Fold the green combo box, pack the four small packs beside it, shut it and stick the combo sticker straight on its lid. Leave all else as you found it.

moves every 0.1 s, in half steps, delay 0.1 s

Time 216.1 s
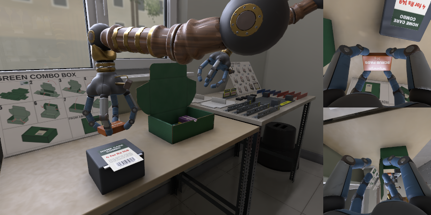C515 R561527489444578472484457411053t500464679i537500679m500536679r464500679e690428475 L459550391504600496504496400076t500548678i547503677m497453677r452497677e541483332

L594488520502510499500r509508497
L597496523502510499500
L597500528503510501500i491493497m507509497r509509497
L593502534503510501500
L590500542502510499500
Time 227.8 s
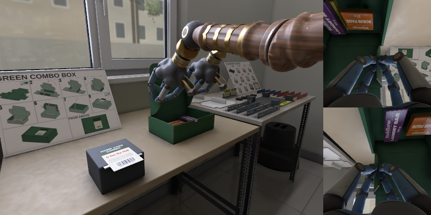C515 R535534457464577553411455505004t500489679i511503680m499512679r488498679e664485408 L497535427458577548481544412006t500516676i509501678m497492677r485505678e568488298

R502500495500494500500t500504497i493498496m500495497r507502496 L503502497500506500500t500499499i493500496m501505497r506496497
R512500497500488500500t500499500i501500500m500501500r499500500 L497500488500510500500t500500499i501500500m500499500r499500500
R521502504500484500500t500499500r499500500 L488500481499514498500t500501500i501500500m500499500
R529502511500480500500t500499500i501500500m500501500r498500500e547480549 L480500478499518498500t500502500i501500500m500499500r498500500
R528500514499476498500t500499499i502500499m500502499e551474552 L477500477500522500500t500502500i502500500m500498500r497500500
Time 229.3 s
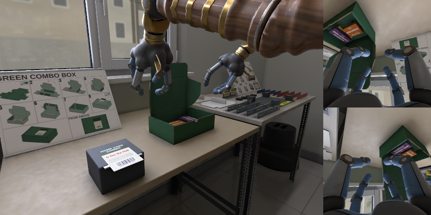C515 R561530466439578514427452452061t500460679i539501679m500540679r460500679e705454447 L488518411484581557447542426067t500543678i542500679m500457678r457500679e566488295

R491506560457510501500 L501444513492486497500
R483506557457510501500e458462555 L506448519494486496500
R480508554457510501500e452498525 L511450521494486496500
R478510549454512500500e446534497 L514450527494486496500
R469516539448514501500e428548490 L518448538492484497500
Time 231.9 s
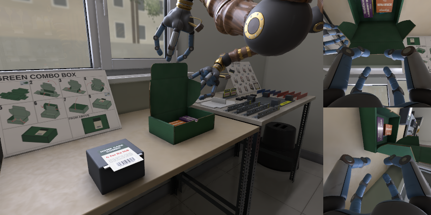C515 R545541484433560455426440531060t500460679i539501679m500540679r460500679e670457458 L510492448475591533482530406066t500542678i543500679m500457678r457500679e555483340

L500542491m500504500
L499538494t500496500i495500500m500504500r505500500
L500536496t500496500i495500500m500504500r505500500
L500532496t500496500m500504500
L500520496t500499500i497500499m500503499r503500499
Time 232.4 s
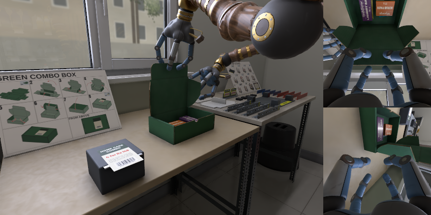C515 R545541484433560455426440531060t500460679i539501679m500540679r460500679e670457458 L510503447474591533484529406054t500537678i536500679m500463679r464500679e556485335

Lt500495498i491500497m500508497r509500497
Lt500499500i498500500m500502500r502500500
Lt500496499i493500498m500506498r507500498
Lt500501502i501500502m500498502r499500502
Lt500498501i498500501m500501501r502500501
Lt500497501i498500502m500501502r502500502
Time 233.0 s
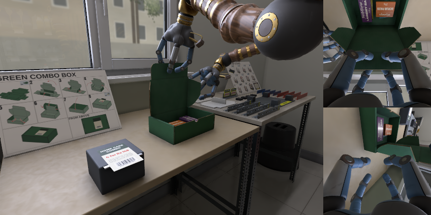C515 R545541484433560455426440531060t500460679i539501679m500540679r460500679e670457458 L510505447474591533484529406044t500532678i529500678m500469678r471500678e557485333

Lt500495500i496500500m500503500r504500500
Lt500495500i495500500m500504500r505500500
Lt500495500i495500500m500505500r505500500
Lt500495500i495500500r505500500
Lt500495500i495500500m500505500r505500500
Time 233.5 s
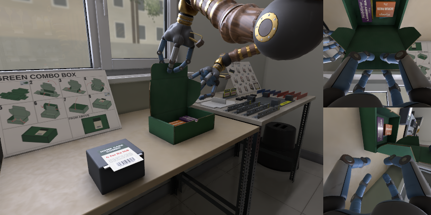C515 R545541484433560455426440531060t500460679i539501679m500540679r460500679e670457458 L510505447474591533484530406032t500525679i524500679m500474679r477500679e557485333

Lt500495500i494500500m500505500r506500500
Lt500495500i494500500m500505500r506500500
Lt500495500i494500500m500505500r506500500
Lt500495500i494500499m500505500r507500499
Lt500495500i494500499m500505500r507500499
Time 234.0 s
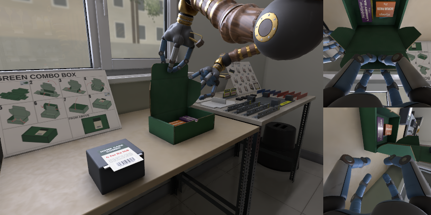C515 R545541484433560455426440531060t500460679i539501679m500540679r460500679e670457458 L510505447474591533484530406017t500517679i516500680m500481679r484500680e557485333

Lt500495500i499500499m500506500r501500499
Lt500499499i497500499m500502499r504501498
Lt500496496i491499495m500507495r511501494
Lt500492494i486499492m501513492r517501491
Lt500489494i482499490m501516491r519501489
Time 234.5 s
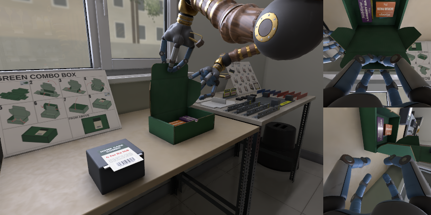C515 R545541484433560455426440531060t500460679i539501679m500540679r460500679e670457458 L510505447474591533484529406009t500513678i514501679m499485678r486499679e557485333

L501498497503498503500i482498490
L503504492514498512500m501513492r517502490
L508510488524500520500t500492495i484498490
L512516482529500522500m502514492
L511520480530500524500i484497490r517504490
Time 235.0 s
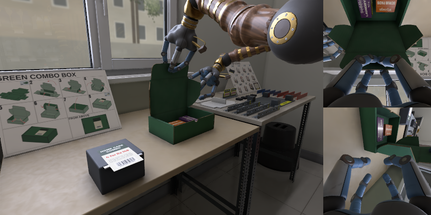C515 R546540484433559455426440531060t500460679i539501679m500540679r460500679e670457458 L511506446466584543481538410006t500511677i512501678m499486678r487498679e559487325

R499498498 L508526483531500526500t500492496m503514492
L504532489531500526500
L501538493530500524500m504514492r518505490
L500542496530500524500i485500491r517506490
L498542496530500524500
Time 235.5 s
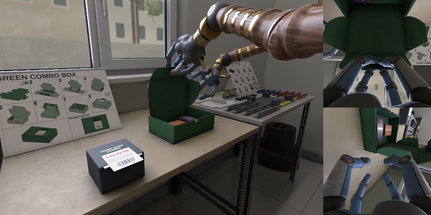C515 R546540484433560455426440531060t500460679i539501679m500540679r460500679e669457458 L512510444450559563471557423004t500509676i511499678m499486678r488497679e565488301

L497540499530500524500e505494456
L494538501527500523500r516507490
L493538503526500519500t500492495m503513493
L491534504523500518500
L492532506521500517500
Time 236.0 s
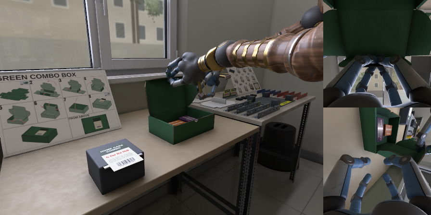C515 R546540484433560455426440531060t500460679i539501679m500540679r460500679e669457458 L511517446440529575458568440005t500510677i511500678m499486677r488498678e567487291

L492532506518500516500m504512493r516508491e487502514
L488534507517500514500e476504521
L485538511519500514500e477504532
L482540514517500514500t500491494m505511494r516509491e481504541
L480542519513502510500
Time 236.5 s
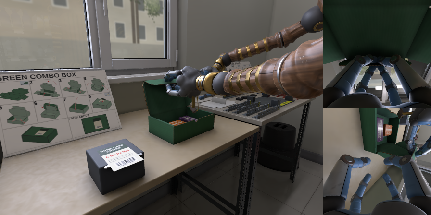C515 R546540484433560455426440531060t500460679i539501679m500540679r460500679e669457458 L508523450437504578447571454006t500511677i511500678m498486678r487497679e564488295

L479546522507502506500
L486536513t500492495m502515491r518504489
L496522500497500499500
hold
hold
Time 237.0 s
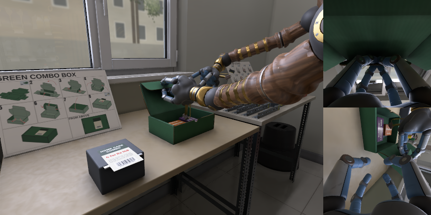C515 R545541484433560455426440531060t500460679i539501679m500540679r460500679e669457458 L504528455438494578442570459007t500511677i511500678m497485678r486496680e562489306

hold
hold
L518488471490500491500m503515491r519504489
L533464451486500487500t500501498i496500495m503506494r508504493
L539458444482500484500t500517502i514500500m503489499r488504498
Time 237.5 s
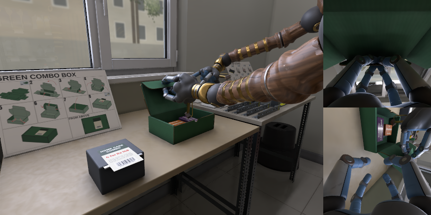C515 R545541484433559455426440531060t500460679i539501679m500540679r460500679e670457458 L506525452438500578444570456007t500511677i511500678m497485678r486496680e562488302

L535460450479500483500t500522502i523500501m502477501r475504500e529490435
L533462455478500484500t500524502i528499503m501476503r474504502e540490450
L533466460479500483500i519500502m501484502r480502501e537490460
L536468456479500483500i509500501r492501500e523490462
L541464449477500482500m500498500r498500500
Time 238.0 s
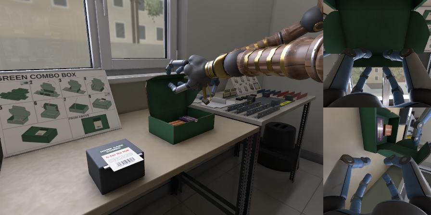C515 R546540484433559455426440531060t500460679i539501679m500540679r460500679e669457458 L516516439440524576456569443058t500539679i539500679m500461679r460500679e570486284

L526474439472500480500r501500500
L493492429468500477500
L465504424466500476500
L449508428466500471500
L438510433466500467500
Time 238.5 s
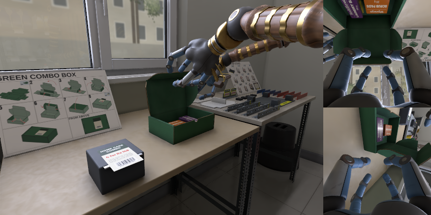C515 R546540484433560455426440531060t500460679i539501679m500540679r460500679e669457458 L516513421448557564469558424060t500540679i539500679m500460679r460500678e571483274

L426514440470502461500
L418516446473502457500
L410520454476504454500
L406524464480506450500
L406528475487506449500
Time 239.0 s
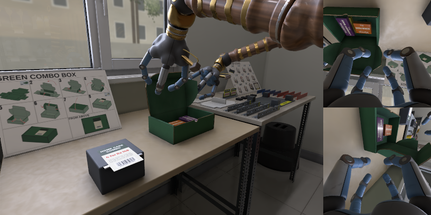C515 R546540484433560455426440531060t500460679i539501679m500540679r460500679e669457458 L496519407479585548485546412060t500540679i540500679m500460679r460500678e566486285

L414530487492508451500
L420532496497508453500
L426532506501508456500
L435532515504508459500
L442532523507508460500
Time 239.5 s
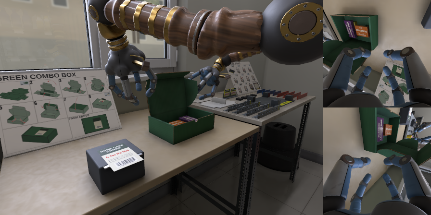C515 R545540484433560455426440531060t500460679i539501679m500540679r460500679e670457458 L476528407522586546498547412060t500540679i540500679m500460679r460500678e551487320

L454532531508508464500
L466530537510508467500
L477532538510508472500
L495534544510506474500
L510538548511504476500
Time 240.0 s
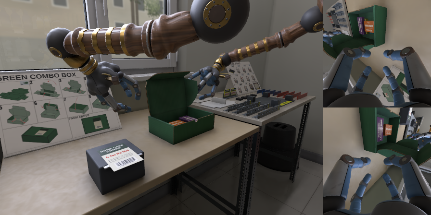C515 R545540484433560455426440531060t500460679i539501679m500540679r460500679e670457458 L467536417553568550508555417060t500540679i540500679m500460679r460500678e529476343

L511526535508502483500
L506510513
hold
hold
R491504493484498487500 L509502507485500491500
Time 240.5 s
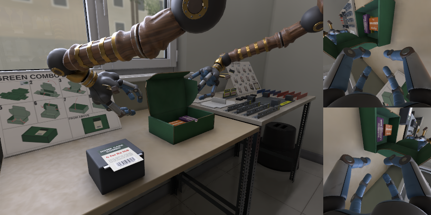C515 R545540484433560455426440531060t500460679i539501679m500540679r460500679e670457458 L469541423561560552512558419060t500540679i540500679m500460679r460500678e520471349

R479508487471496478500 L518506516474500481500
R480506478479496483500 L523506512480500485500
R491502469e485496506 L530504498
R497496462 L539498494
R494494461 L543496499
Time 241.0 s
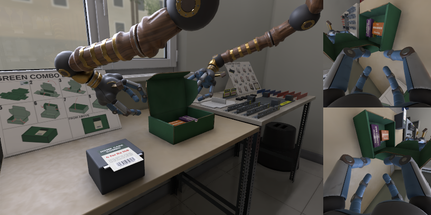C515 R542542479441560445419454537060t500460679i539501679m500540679r460500679e660454462 L474543425567560544517545412060t500540679i539500679m500460679r460500678e518468352

R486498462500500500500i501499500 L538498508
R478500470 L532500514
R473502473 L532502519
R468502472i502500501 L531504521i502499500
R470502471e474500500 L532502523i503499501
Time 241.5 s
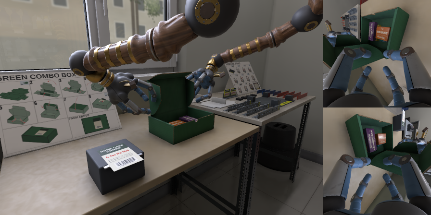C515 R537542471441560445419454537060t500460679i538499678m500540679r460500679e660456460 L484542428566560544517545413060t500540679i537501678m500460679r460500678e527473350

R474500474e477498501 L528500520i505498502
R485498485i504502502 L520500511
Li504497502
R501498497i503503502
Ri503503501
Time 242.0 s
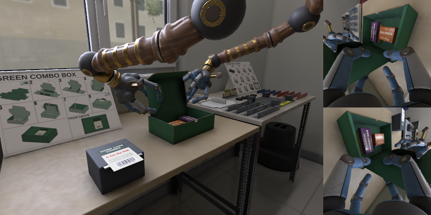C515 R532542467441560445419454537060t500460679i540499679m500540679r460500679e657456460 L489543432566560544517545413060t500540679i540501679m500460679r460500678e530474351

R498498496t500504500i498502500m500497500r502500500 Lt500498500i498499500m500503500r502500500
R494500492t500506500i494501500m500495500r504500500 L506498504t500495500i494500499m500505500r504500500
R490500487t500506500m500494500 L512500508
R488502488t500506500i494501500m501500500r505500501 L515502509t500495500i494499499m501499500r504500500
R490502491t500506499i494501499r505500500 L509502507t500495500i495499500r504500500
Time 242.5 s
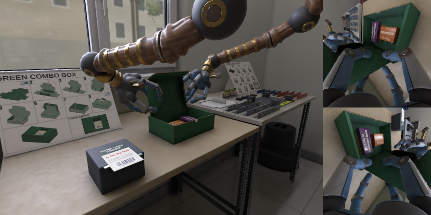C515 R531543465441559445419454537050t500466679i535499679m499536679r464500679e657456459 L490543433566560544517546413052t500535679i536501679m499464679r463500679e531474351

R494500496t500506500i494501500m501502500r505500500 L504500505t500495500i496499500r504500500
R497500499t500505500i494501500r503500500 L503500501t500495500i495499500r504500500
R495502498t500505500i494501500r501500500 L503502503t500495500i495499500r505500500
R493502494t500505500i493501499 L506502504t500495500i495499500r499500500
R494502496t500505500i493501499 L504502505t500495500i494499500
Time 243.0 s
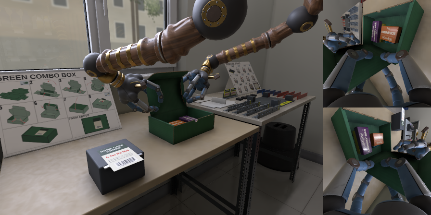C515 R529543465441560445419454537043t500475679i528499680m500537679r467500679e654457459 L491544435566560544517546413047t500527679i531501679m500461679r468500679e531474351

R495502498t500505500i493501499 L504502505t500495500i494499500r498500500
R495502498t500505500i493501500 L503502503t500495500i494499500
R496502495t500505500i493501500 L503504503t500495500i493499499
R497502497t500505500i493501499 Lt500495500i493499499
Rt500506500i492501499 L500502500t500495500i493499499
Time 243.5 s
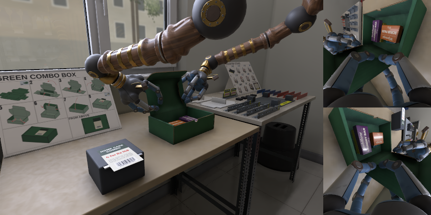C515 R527544464441560445419454537035t500483679i521499680m500538679r468500679e652457459 L492545436567560544517546413039t500519679i524501680m500461679r466500679e531474352

R500502500t500506500i497501499 Lt500495500i493499499
Rt500506500 Lt500495500i493499499
Rt500506500 L502500499t500495500i493499499
R501498497t500505497i490500496m500491497r508500497 Lt500498500i493499499
Rt500509493i483500491m500482493r516500493 Lt500501500i493499499
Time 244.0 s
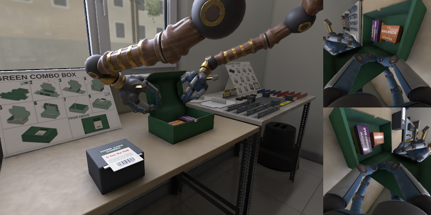C515 R527545465441560445419454537028t500491680i517500679m500538679r468500679e652457459 L492545436566560544517545413032t500512679i516501680m500460679r466500679e531473352

Rt500511491i481500489m500480491r519500491 Lt500496498i495499497m500506498r505500498
Rt500507495i487500493m501490496r512499495 Lt500490495i487499492m500514495r513500495
Rt500507496i487498493 Lt500486492i481499487m500520492r520501491
Rm502498500 Lt500490493i484500489m500513494r516501492
Lt500493496i487502492m501505498r509501496
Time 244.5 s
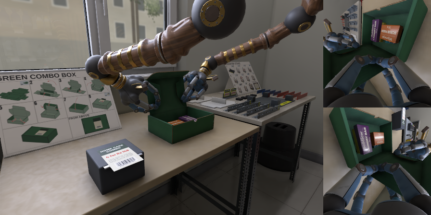C515 R527545464441560445419454537013t500493677i511502677m499525675r478501676e652457458 L492546437566560544517545413013t500506676i511497677m499474674r476499675e531474352

Rm501497499r507498497 Li488503493m501501500r505501498
Lr505502498
Rr507497497
hold
Rt500506497i490498495m501498499r505498497 L500496496t500495497i491502495r505502498
R504494500t500502499i497500498m500499500r502499499 L498494494t500498499i497501498m500501500r502501499
R509490500500502500500t500499500i501500500m500501500r499500500 L495490493500502500500t500501500i501500500m500499500r499500500
R510490502m500501500r499500500 L494490492t500501500i501500500m500499500r499500500
R512492502t500498499i501500499m500502500r498500500 L494490492t500502500i501500500m500498500r498501500
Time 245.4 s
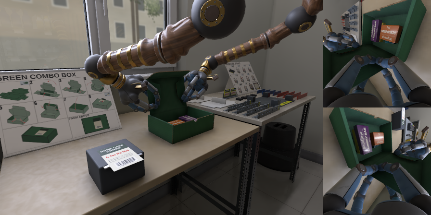C515 R528544465441560446419454537014t500492678i513502678m499526675r477501676e653457458 L491545436567560544517545413015t500507677i513497678m499473675r475498676e530473352

R511494500499500498500t500498499i501501499m500503500r498499500 L494492492499500498500t500502499i501500499m501498499r499501499e490492513
R512494502t500493500i507501500m501507501r494499500 L493494490t500507500i507500499m501493500r494501500e490490513
R512496502t500482501i517500500m501516502r486498501 L495498489t500517501i517500499m502483502r485502501
R512496503t500479501i525500500m502525502r478497501 L493498488t500522501i526501499m502474503r476503501
R518498507t500480501i530500499m501523502r476498501e502496506 L487498484t500523501i531501499m501477502r475502501
